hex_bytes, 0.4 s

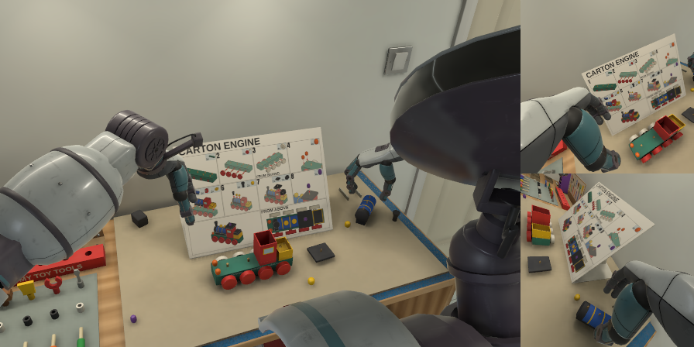R 329 716 973, 0 100 -1, -88 1 47, 68, tips 21 13 153, 34 102 155, 9 102 155. L -153 585 726, 28 96 -10, 21 -16 -96, 68, tips 21 -13 153, 34 -102 155, 9 -102 154. Base. Camera 822, 1 56 83, 100 -2 0

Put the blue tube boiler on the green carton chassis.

7FF8008507FD8007EE6BD8008008008008008008008008008008008008008008006DF800800800800800800800800800800800800
